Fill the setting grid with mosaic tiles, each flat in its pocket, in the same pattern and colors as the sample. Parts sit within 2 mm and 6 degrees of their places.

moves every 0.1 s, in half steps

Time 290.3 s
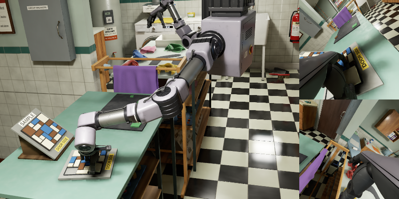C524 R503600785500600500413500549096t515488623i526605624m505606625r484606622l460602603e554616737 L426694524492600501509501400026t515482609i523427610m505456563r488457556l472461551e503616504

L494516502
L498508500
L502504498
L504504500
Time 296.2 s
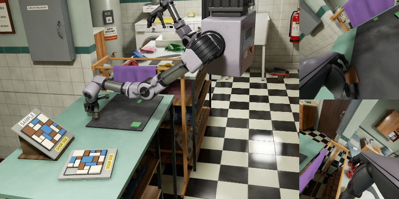C524 R503600785500600500413500549096t515488623i526605624m505606625r484606622l460602603e554616737 L408698659500600500528500404026t515483609i523425610m505457574r489460566l473462559e487642606

Lt500500499i500502499
Lt500497499i499505498m500500498r500500498l500500498
Lt501494499i500507497m500500497r500500497
Lm500500497l500500497
Lt501492499i500507498m500500497r500500497
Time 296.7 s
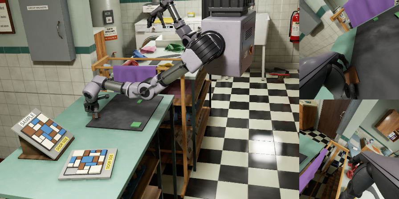C524 R503600785500600500413500549096t515488623i526605624m505606625r484606622l460602603e554616737 L408698659500600500528500404026t515483608i523427609m505457571r489460563l473462557e487642606

Lt501495500i500504500m500500497r500500497l500500498
Lm500500497l500500498
L500500500m500500497r500499498
L500492500
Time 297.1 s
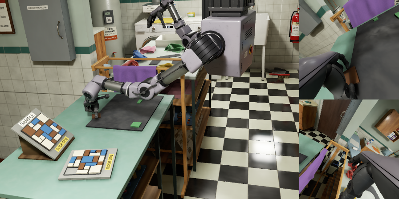C524 R503600785500600500413500549096t515488623i526605624m505606625r484606622l460602603e554616737 L408698659500600500528500404026t516483609i523427610m505457567r488459560l473462555e487642606

L500482496500498500500t500495499m500499499l500499499
L499472474500492500500t500494499i499505499
L498464448500484500500t500493499i499506498
L499464420500476500500i500507498m500500499r500499499l500499499
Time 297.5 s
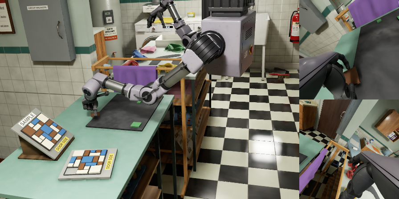C524 R503600785500600500413500549096t515488623i526605624m505606625r484606622l460602603e554616737 L407691651499600500536500407025t515482609i523427610m505456566r488459559l473461554e489646602

L498468406500472500500t501492498i499508497m500500498r500499498l500499498
L496482398498470500500
L496494398498470500500m500499498r500499498l500499498
L496500396498470500500
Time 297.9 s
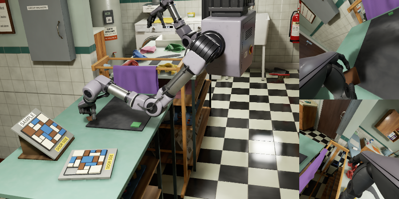C524 R503600785500600500413500549096t515488623i526605624m505606625r484606622l460602603e554616737 L406688629499600499556500417026t515482609i523427610m505455564r488457557l472460552e493655587

L496502398498470500500
L496500398498470500500
L498500398498470502500
L496500398498470502500
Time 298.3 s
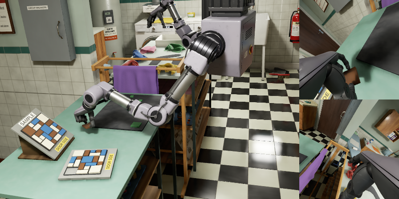C524 R503600785500600500413500549096t515488623i526605624m505606625r484606622l460602603e554616737 L405688607498600497573499432026t515482609i523427610m505455564r488457557l472460551e496660570

L496502398500470500500
L494500398500470500500
L496500398498470502500
L496500398498470502500
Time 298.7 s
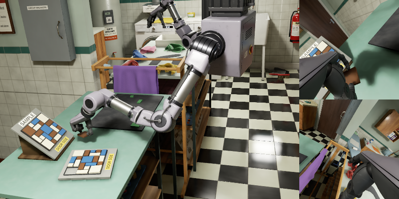C524 R503600785500600500413500549096t515488623i526605624m505606625r484606622l460602603e554616737 L404688585499600496587499450026t515482609i523427610m505455564r488457557l472460551e500658551

L496500398498470502500
L496498398498470502500
L496500400498470500500
L496500398498470500500
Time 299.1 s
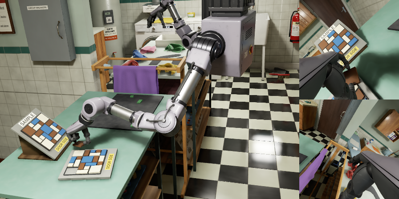C524 R503600785500600500413500549096t515488623i526605624m505606625r484606622l460602603e554616737 L403688563499600495596499471026t515482609i523427610m505455564r488457557l472460551e503652534

L496500400498470502500
L496500398498470502500
L496502398498470502500
L496508396498468502500
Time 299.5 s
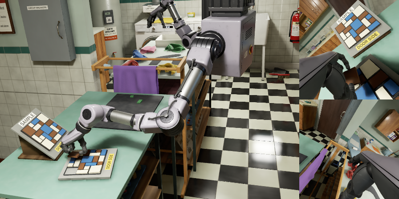C524 R503600785500600500413500549096t515488623i526605624m505606625r484606622l460602603e554616737 L402688541499600493600500494026t515482609i523427610m505455564r488457557l472460551e505643520

L496514402498470500500
L497516422498478500500
L498514446498484502500
L499512474
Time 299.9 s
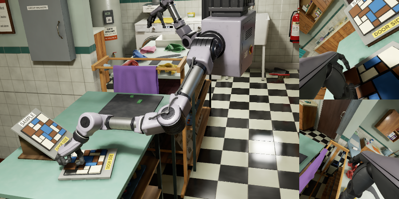C524 R503600785500600500413500549096t515488623i526605624m505606625r484606622l460602603e554616737 L402692525500600492600501509026t515482609i523427610m505455564r488457557l472460551e507639515

L500510492500498500500
L500508500
hold
hold
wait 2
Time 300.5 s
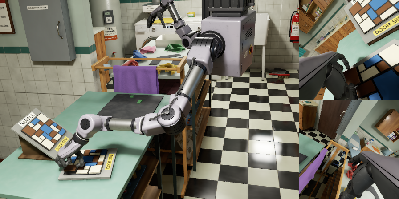C524 R503600785500600500413500549096t515488623i526605624m505606625r484606622l460602603e554616737 L402693525500600492600501509026t515482609i523427610m505455564r488457557l472460551e507639516

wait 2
L498504500498500500500
L498508500496500500500
L498512502
L500510500
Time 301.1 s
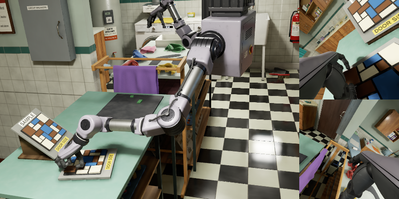C524 R503600785500600500413500549096t515488623i526605624m505606625r484606622l460602603e554616737 L401695525500600491600501509026t515482609i523427610m505455564r488457557l472460551e506641517

L500506502
L500504504
hold
hold
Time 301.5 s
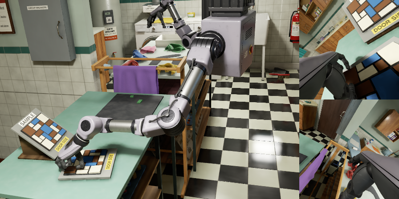C524 R503600785500600500413500549096t515488623i526605624m505606625r484606622l460602603e554616737 L401695526500600491600501509026t515482609i523427610m505455564r488457557l472460551e506642518

Lt501494499i499506498m500500499r500500499
L500500502498500500500t501498499i500502499r500500499
Lt500501500i500499500m500500501r500500501
L500498500m500500501r500500501
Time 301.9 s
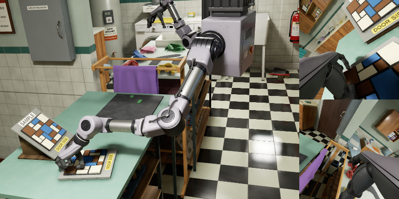C524 R503600785500600500413500549096t515488623i526605624m505606625r484606622l460602603e554616737 L401695526500599490600501509026t515482609i523427610m505455563r488457556l472460551e506643519

L500490500t500502500i500498500
L500480500502500500500t500503500i500496500m500501503r500501503l500501503
L500480500t500502500i500497500m500501506r500502506l500501504
L500486498m500501507r500502507l500501504
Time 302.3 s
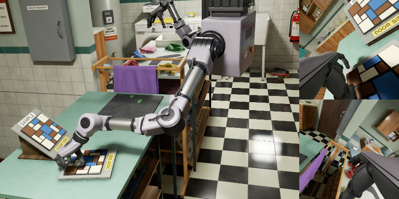C524 R503600785500600500413500549096t515488623i526605624m505606625r484606622l460602603e554616737 L401692526500600491600501509030t515484609i524424610m505456567r488458560l473461553e506640517

L500494500m500500506l500501504
Lm500500504r500501503l500501504
Lt500499500m500500503r500501502
Ll500501502
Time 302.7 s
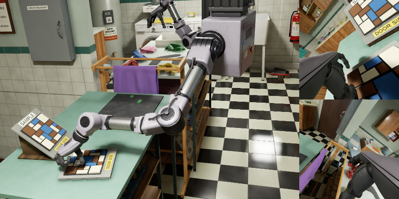C524 R503600785500600500413500549096t515488623i526605624m505606625r484606622l460602603e554616737 L401691526500600491600501509030t515484609i524423610m505456573r489460565l473462558e506640516

L504500502500498500500i500502500r500500501
L522496511502490500500t500496500i499505500
L545494520504480502500
L567494529506472502500t500496500i499505500
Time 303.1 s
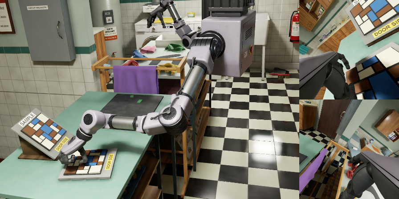C524 R503600785500600500413500549096t515488623i526605624m505606625r484606622l460602603e554616737 L406691528500600492599502517025t515481609i523427610m505456574r489460566l473463559e509638512

L582496535508466500500t500495500i499505500
L588502536510464500500i499505500
L586512536508464502500i499505500
L569516529506470500500t500498500i499505500
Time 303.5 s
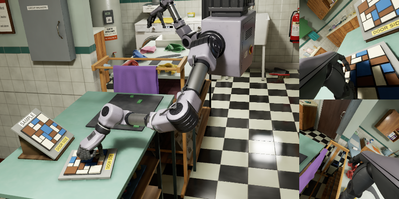C524 R503600785500600500413500549096t515488623i526605624m505606625r484606622l460602603e554616737 L424691535499600497591502542017t515477609i523433610m505456574r489460566l473463559e517632504

L547514522506480498500t500498500i499506500
L522510509504490498500t500497499i499506499
L508510504t500497499i499506499
L500506500t500496500i499505500
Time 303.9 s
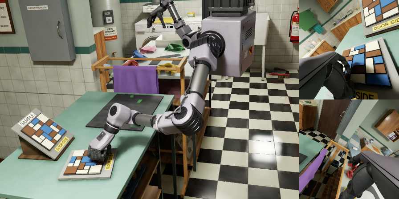C524 R503600785500600500413500549096t515488623i526605624m505606625r484606622l460602603e554616737 L431694538500600500586500551010t515473608i522440609m505456574r489460566l473463559e521635505

L500502500500500500500t500496500i500505500
Lt500496500i500505500
Lt500496500i499505500
Lt500496500i500505500
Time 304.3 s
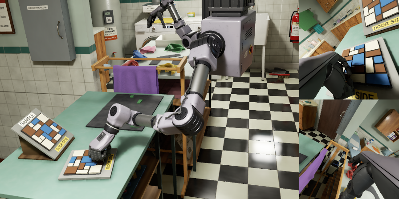C524 R503600785500600500413500549096t515488623i526605624m505606625r484606622l460602603e554616737 L431694538500600500586500551002t515469608i521447610m505456574r489460566l473463559e521636505

Lt500495500
Lt500495500
Lt500495500
Lt500495500
